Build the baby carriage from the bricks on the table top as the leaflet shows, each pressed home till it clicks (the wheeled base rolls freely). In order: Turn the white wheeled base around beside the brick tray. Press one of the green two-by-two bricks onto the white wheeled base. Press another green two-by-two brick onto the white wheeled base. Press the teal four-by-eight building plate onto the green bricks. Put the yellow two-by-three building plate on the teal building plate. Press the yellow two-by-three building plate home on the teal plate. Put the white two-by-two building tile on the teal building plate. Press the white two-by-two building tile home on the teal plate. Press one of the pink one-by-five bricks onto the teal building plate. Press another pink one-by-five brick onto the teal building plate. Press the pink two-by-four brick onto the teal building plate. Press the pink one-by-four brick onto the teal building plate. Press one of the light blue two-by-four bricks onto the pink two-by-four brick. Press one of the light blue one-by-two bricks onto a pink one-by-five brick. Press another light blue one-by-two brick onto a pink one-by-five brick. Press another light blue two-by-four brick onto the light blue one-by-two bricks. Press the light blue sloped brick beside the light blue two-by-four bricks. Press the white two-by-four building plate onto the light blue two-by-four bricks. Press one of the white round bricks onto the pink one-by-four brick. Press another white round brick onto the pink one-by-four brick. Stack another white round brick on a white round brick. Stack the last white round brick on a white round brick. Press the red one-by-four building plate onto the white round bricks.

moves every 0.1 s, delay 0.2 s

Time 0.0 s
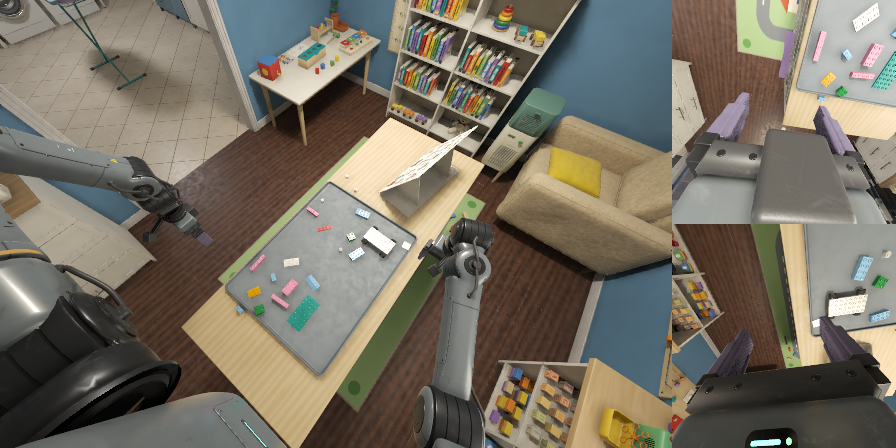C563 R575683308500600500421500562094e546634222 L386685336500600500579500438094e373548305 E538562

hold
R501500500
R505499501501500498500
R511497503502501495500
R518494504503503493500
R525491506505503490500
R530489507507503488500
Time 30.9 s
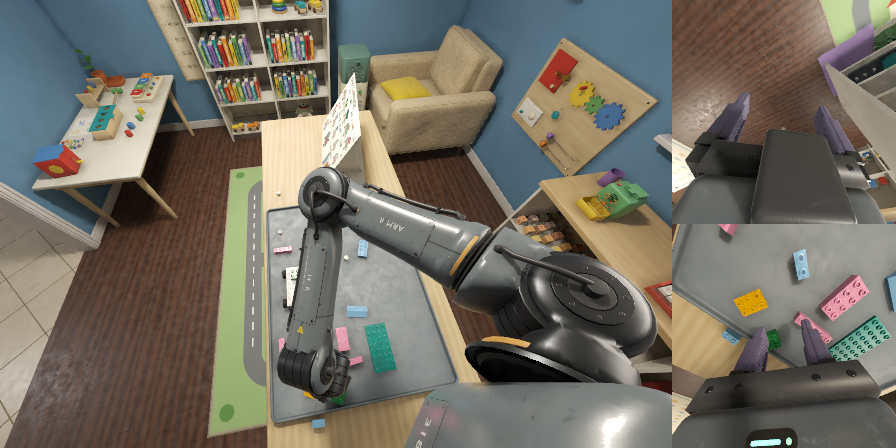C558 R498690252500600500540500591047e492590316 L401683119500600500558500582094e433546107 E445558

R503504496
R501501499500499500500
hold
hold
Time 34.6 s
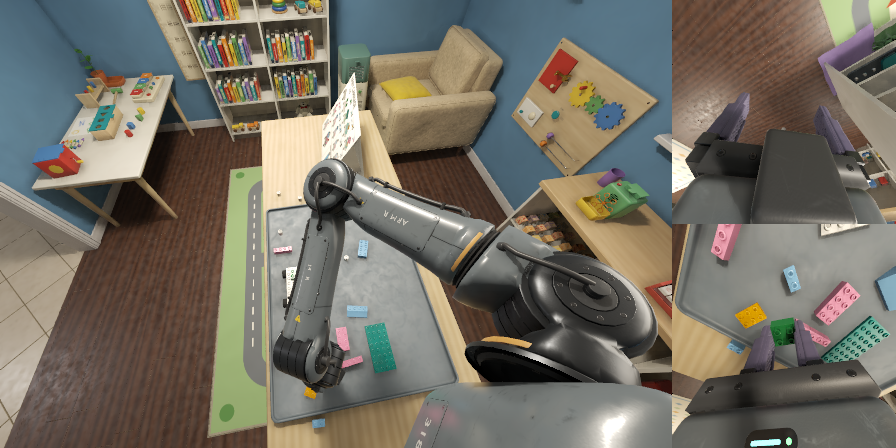C558 R489687269500600500564500577030e505581334 L401683119500600500558500582094e433545107 E445558

R470500561500529500500e528489521
R471500559500528501500e522494514
R473501553500525501500e515496509
R478502545500522500500
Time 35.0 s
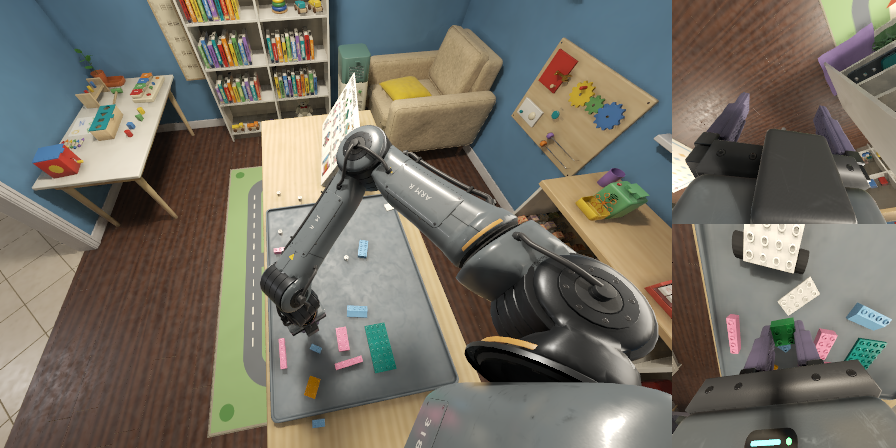C558 R476687296500600500591500541030e518577343 L401683119500600500558500582094e433545107 E445558

R486504529501514500500
R493506514501507500500
R497504505
hold
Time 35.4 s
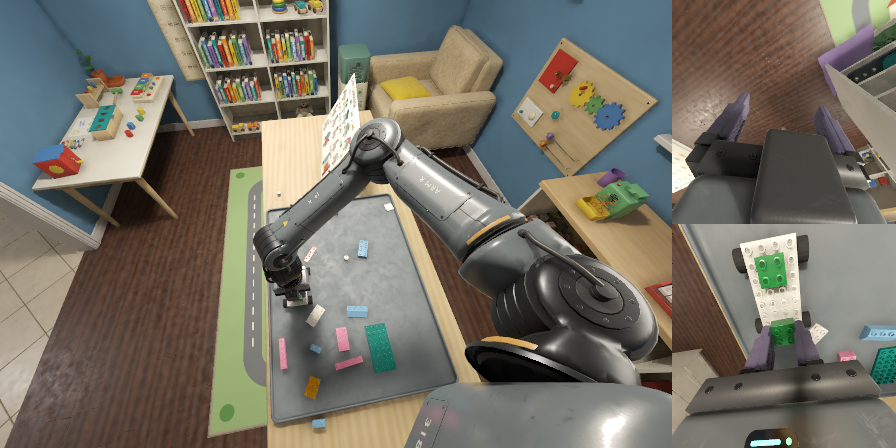C558 R468688312500600500599500514030e520578344 L401683119500600500558500582094e433546107 E445558

hold
hold
hold
hold
hold
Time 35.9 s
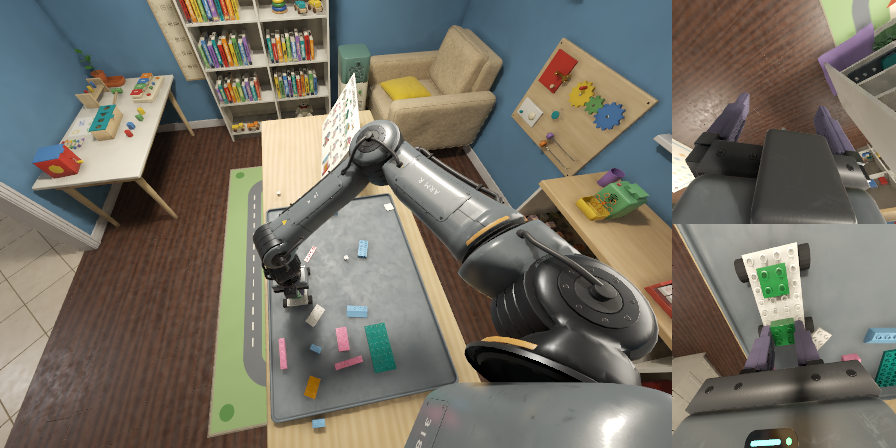C558 R468689313500600500599500513030e520578344 L401683119500600500558500582094e433546107 E445558

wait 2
R500502500500501500500
R500503501
R500503501
R500502501
R500502500
R500503500
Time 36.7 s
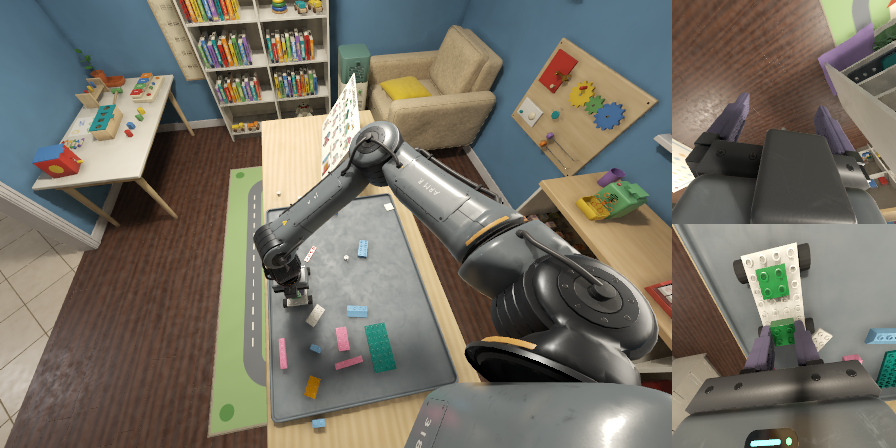C558 R468690314500600500599500513030e520579344 L401683119500600500558500582094e433546107 E445558

R501505500
R501505500
R501504500
hold
